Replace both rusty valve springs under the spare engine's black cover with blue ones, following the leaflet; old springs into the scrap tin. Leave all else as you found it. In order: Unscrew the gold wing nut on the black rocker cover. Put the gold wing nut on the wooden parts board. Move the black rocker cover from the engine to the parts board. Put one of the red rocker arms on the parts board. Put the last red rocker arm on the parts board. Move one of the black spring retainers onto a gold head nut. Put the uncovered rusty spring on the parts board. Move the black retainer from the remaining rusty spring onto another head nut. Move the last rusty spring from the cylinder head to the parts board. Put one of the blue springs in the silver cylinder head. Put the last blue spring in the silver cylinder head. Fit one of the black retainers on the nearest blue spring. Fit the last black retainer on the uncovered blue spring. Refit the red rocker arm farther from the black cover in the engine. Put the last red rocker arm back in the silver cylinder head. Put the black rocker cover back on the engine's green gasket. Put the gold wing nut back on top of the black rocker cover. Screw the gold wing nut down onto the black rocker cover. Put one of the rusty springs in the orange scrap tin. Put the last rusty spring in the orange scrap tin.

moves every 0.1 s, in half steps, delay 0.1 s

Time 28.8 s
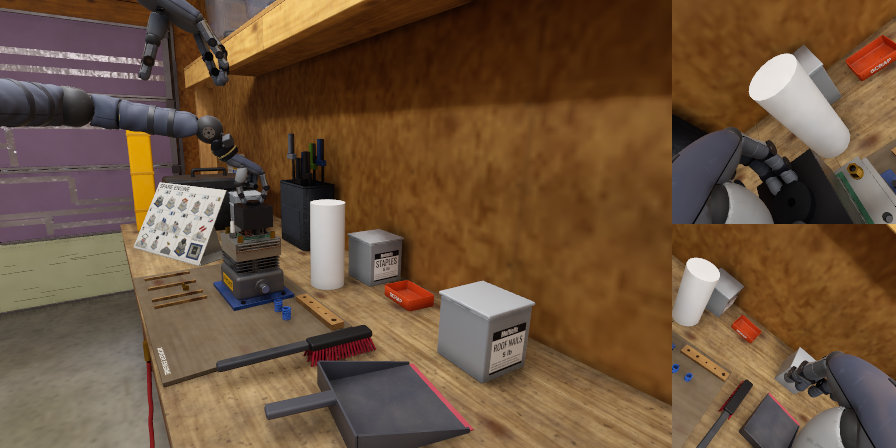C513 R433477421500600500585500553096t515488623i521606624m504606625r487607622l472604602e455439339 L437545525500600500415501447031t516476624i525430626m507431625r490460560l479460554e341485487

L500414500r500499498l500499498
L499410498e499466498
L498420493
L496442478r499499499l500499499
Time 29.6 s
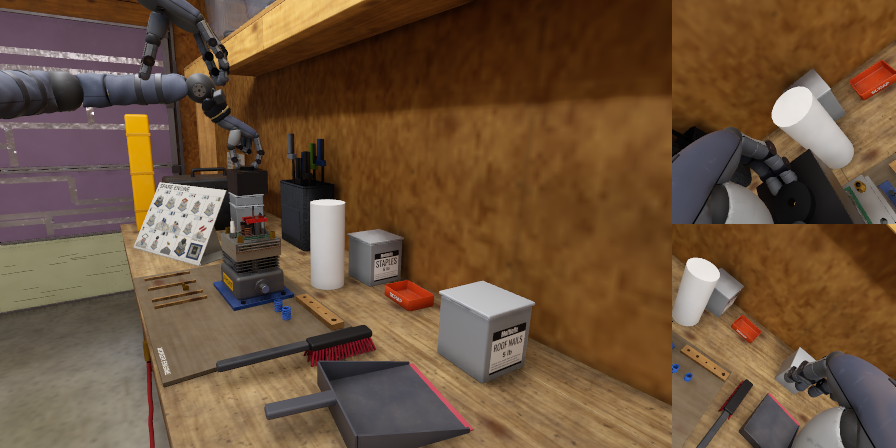C513 R433477421500600500585500553096t515488623i521606624m504606625r487607622l472604602e455439339 L435522517501600501415501447031t516476624i524430625m507431625r490458556l478459551e335477486

L472552413
L475562416e471512498
L477568419
L478570421
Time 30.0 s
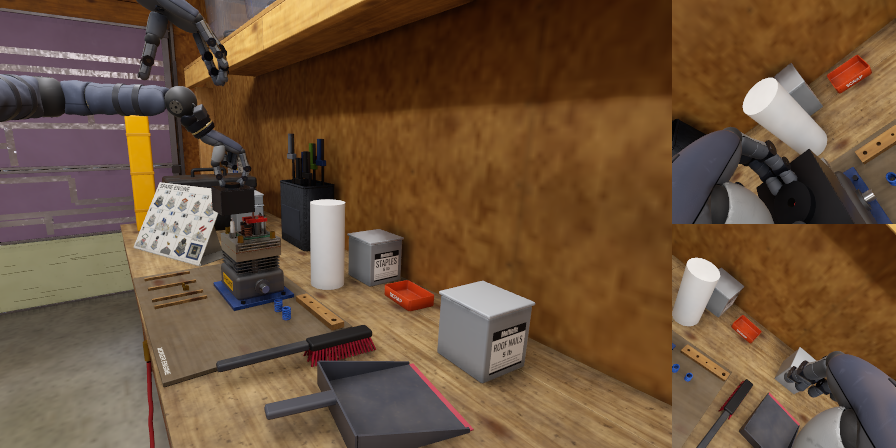C513 R433477421500600500585500553096t515488623i521606624m504606625r487607622l472604602e455439339 L429533499501600501415501447031t516476624i524430625m507431625r490457556l478459551e327481486

L477576427
L479580432
L481582435
L482586439e516522502
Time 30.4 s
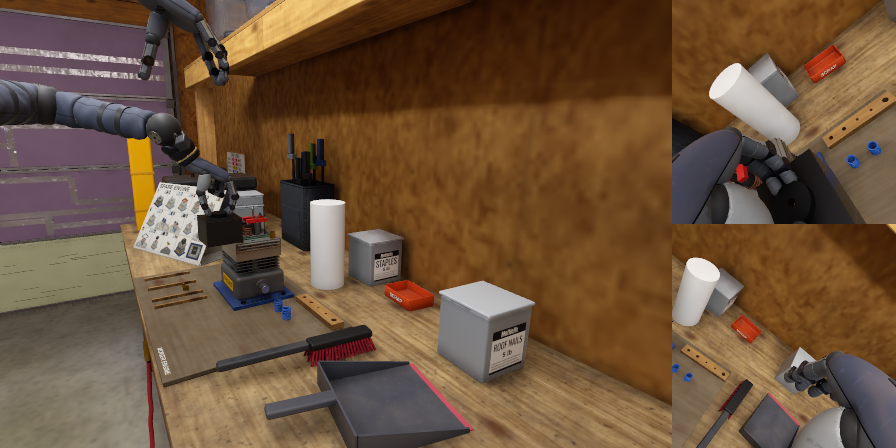C513 R433477421500600500585500553096t515488623i521606624m504606625r487607622l472604602e455439339 L424549484501600501415501447031t516476624i524430625m507431625r490457556l478459551e324485486

L482588443
L485592448
L486596455500498500500
L489596464
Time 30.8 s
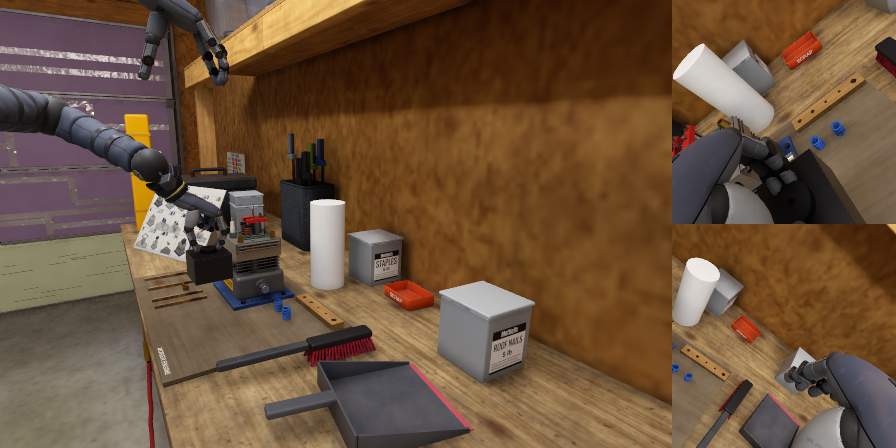C513 R433477421500600500585500553096t515488623i521606624m504606625r487607622l472604602e455439339 L420569471500600500415501447031t516476624i524430625m507431625r490457556l478459551e328492487

L490594475e530546496
L494582484e528538495
L496564491e522530496
L499546496e516522496
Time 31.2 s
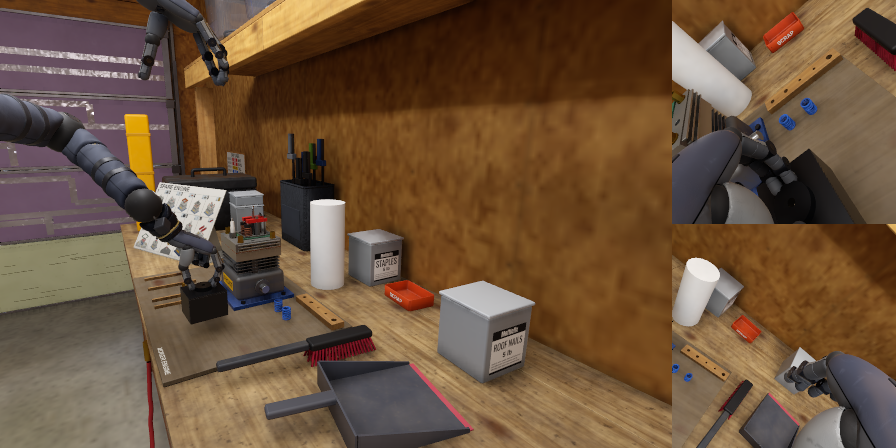C513 R433477421500600500585500553096t515488623i521606624m504606625r487607622l472604602e455439339 L418591465500600500416501446031t516476624i524430625m507431625r490457556l478459551e336503486

L499532498
L498520499
hold
hold
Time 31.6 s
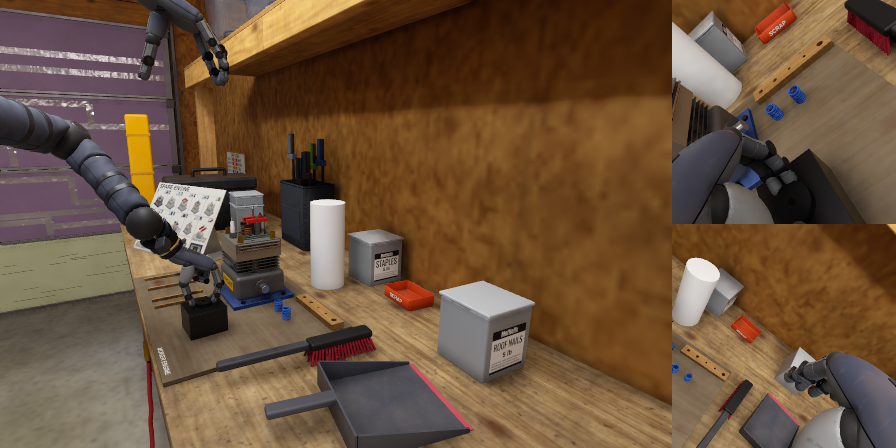C513 R433477421500600500585500553096t515488623i521606624m504606625r487607622l472604602e455439339 L418597465500600501416501446031t516476624i524430625m507431625r490457556l478459551e337505485

hold
Lt501484496i499508498m499508498
L502498501t500495499i500503499m500503499
L502496501t500501500i500499500m500499500
L500494500t500502500i500498500m501498500
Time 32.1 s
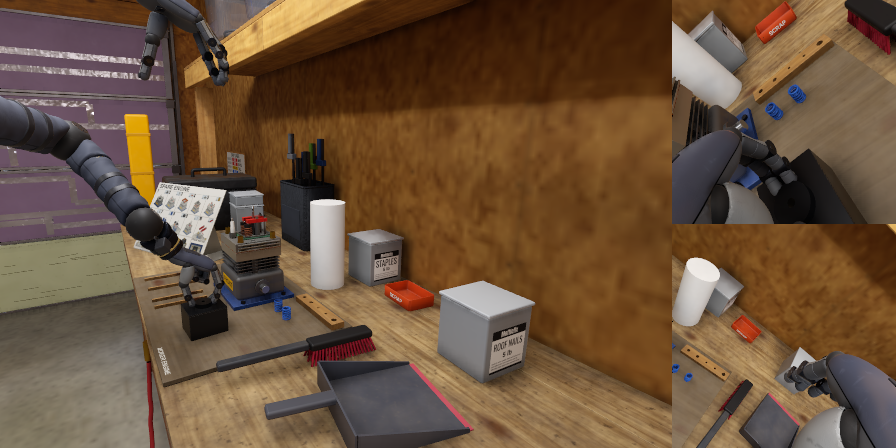C513 R433477421500600500585500553096t515488623i521606624m504606625r487607622l472604602e455439339 L418597465501600500416501446032t516477624i524430625m506431625r490457556l478459551e337505485

L500490500t500503500i500497500m500497500
L500486500t500504500i500496500m500496500
L500484500t500506500i500493500m500492500r500500503l500500503
L498484499t500505500r500501504l500501503
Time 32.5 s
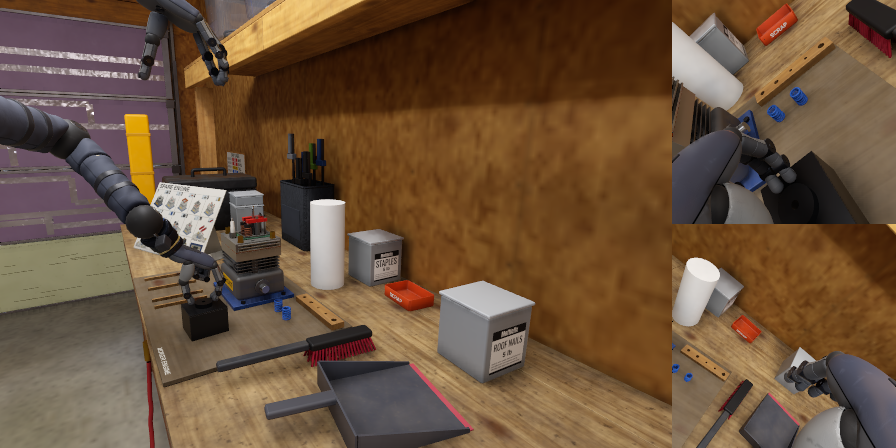C513 R433477421500600500585500553096t515488623i521606624m504606625r487607622l472604602e455439339 L418595465501600501416501446039t515480624i524426625m507428625r490457556l478459551e337505486

Lr500502507l501502506
Lr500501504
Lr500500503l500500503
Lr500500502l500500502
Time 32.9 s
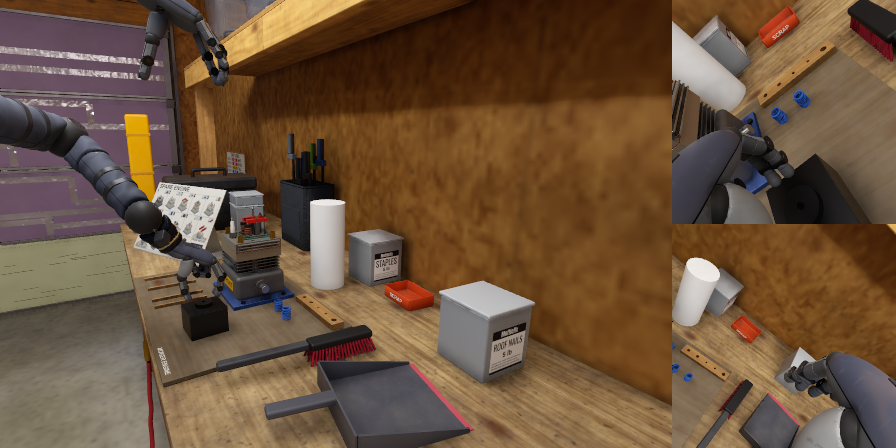C513 R433477421500600500585500553096t515488623i521606624m504606625r487607622l472604602e455439339 L418593465501600501416501446050t515485624i524421625m507421625r490459563l479460557e336504486

hold
Lt500503501i499496501m499504498
Lt499511501i496487501m498520488r500501501
Lt500520500i495483500m499533469
Lt500522498i494483498m500528461r500500502l500500501
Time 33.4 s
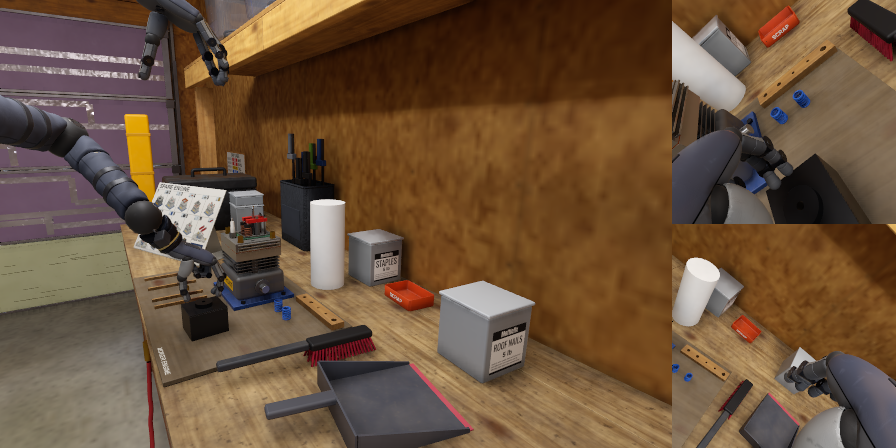C513 R433477421500600500585500553096t515488623i521606624m504606625r487607622l472604602e455439339 L418593465501600501416501446053t515490625i523415626m506429621r490459564l478461559e336504486

Lt500516498i494486498m501514468r500500501
Lm501503485
Lm501502493
Lm500500495
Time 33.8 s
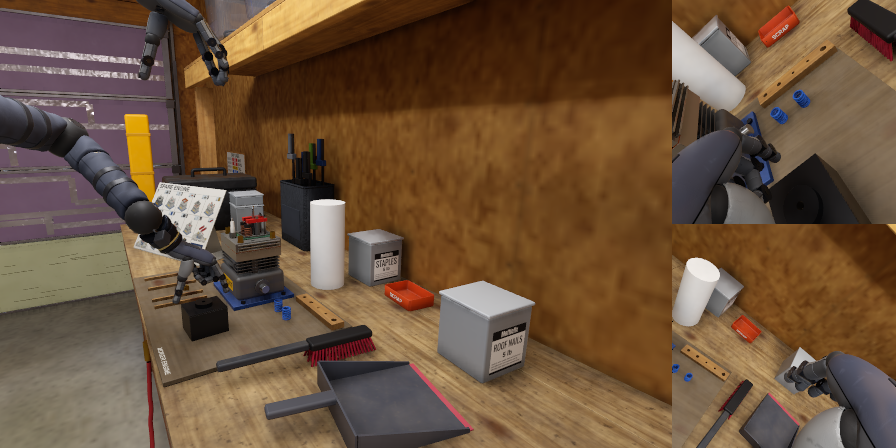C513 R433477421500600500585500553096t515488623i521606624m504606625r487607622l472604602e455439339 L418593465501600501416501446071t515512623i515395624m506457580r490460566l478461560e336504486

hold
hold
hold
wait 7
L503482505t500488502i500511502
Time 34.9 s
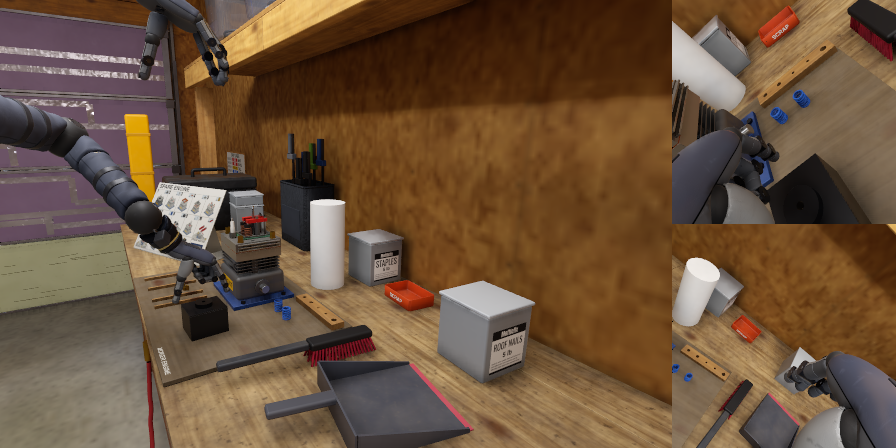C513 R433477421500600500585500553096t515488623i521606624m504606625r487607622l472604602e455439339 L418593465501600501416501446072t515512623i515395623m506457575r490460566l478461560e336504486

L505464512t500484502
L507444527i500509501
L509432542t500497499i500506500e480456505
L515422558t500502499i500502500
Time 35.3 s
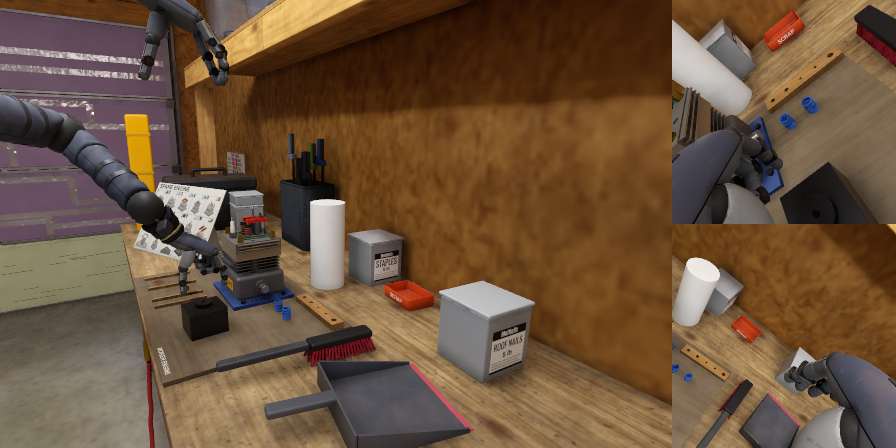C513 R433477421500600500585500553096t515488623i521606624m504606625r487607622l472604602e455439339 L419587468501600501416501446052t515498625i515406625m506457575r490460566l478461560e333500486

L519422567t500494500i500508501m500500498r500500499l501500499
L520424572t500498500i500501500m500500499r500500501l501500500
L521426574t500499500r500500501
L522428579m500500501
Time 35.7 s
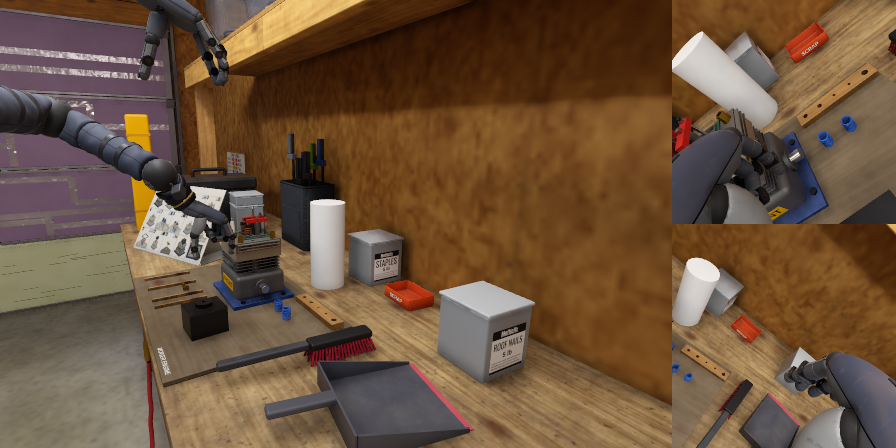C513 R433477421500600500585500553096t515488623i521606624m504606625r487607622l472604602e455439339 L423570482501600501416501446045t515495624i515412626m506457574r490460566l479461559e329491487

L521430581
L523434581500502500500
L523440583e516474500
L524444587
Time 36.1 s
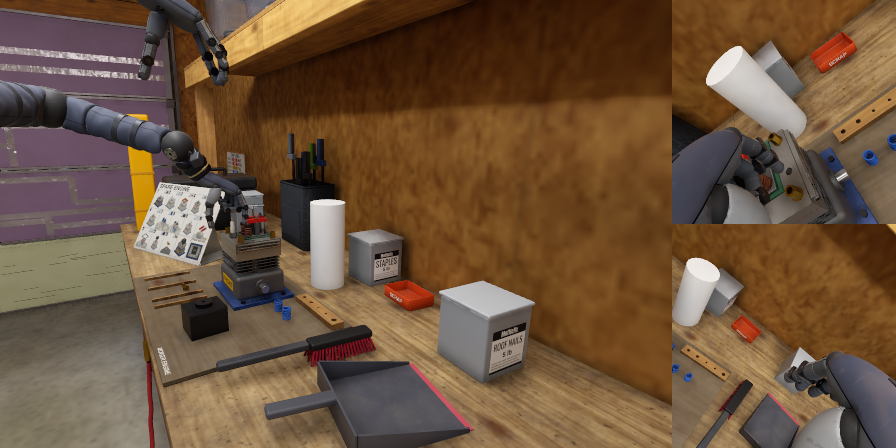C513 R433477421500600500585500553096t515488623i521606624m504606625r487607622l472604602e455439339 L427555499501600500415501447048t515496624i515409625m506457574r490460567l479461560e328486487

L525450590
L524466587
L523482583
L517508567
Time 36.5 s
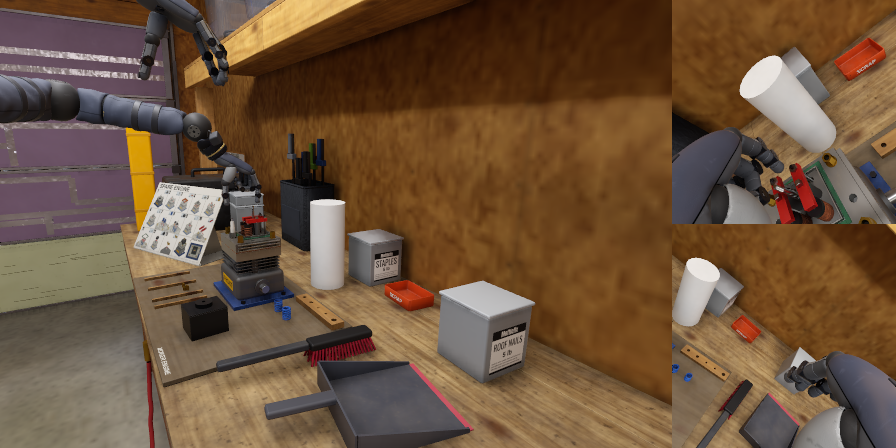C513 R433477421500600500585500553096t515488623i521606624m504606625r487607622l472604602e455439339 L433545518500600500415500447048t515496624i515409625m506457574r490460567l479461560e335482487

L512528547
L505540526
L503536511
L499520502
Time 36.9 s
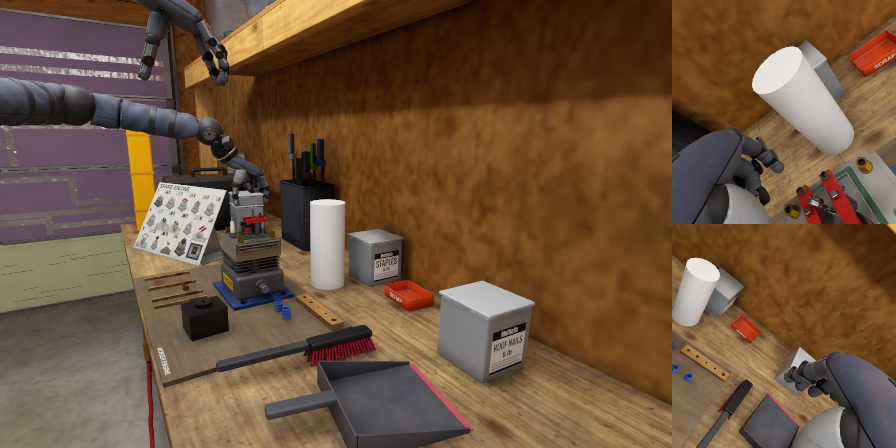C513 R433477421500600500585500553096t515488623i521606624m504606625r487607622l472604602e455439339 L436549529500600500415500447048t515496624i515409625m506457574r490460567l479461560e342485487

L500506500
hold
hold
L501514498
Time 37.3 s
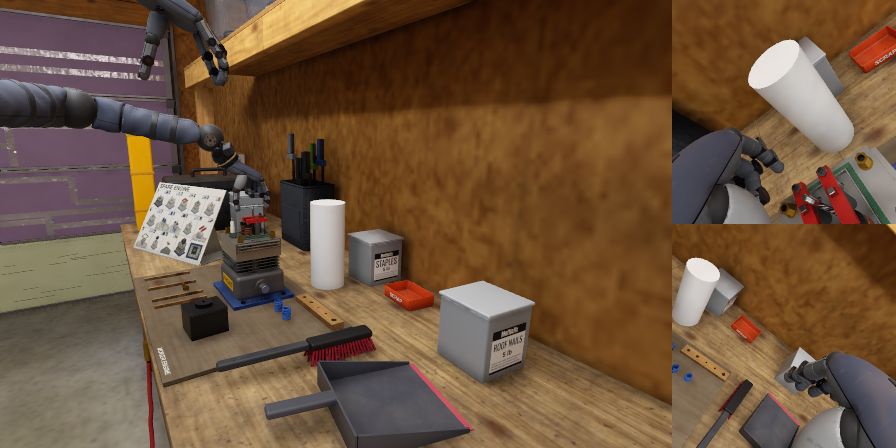C513 R433477421500600500585500553096t515488623i521606624m504606625r487607622l472604602e455439339 L436552530501600500415501447048t515496624i515409625m506457574r490460567l479461560e343487487

L501528498499500502500e506504500
L500534500e508506500
L500530500e508506500
L500518500
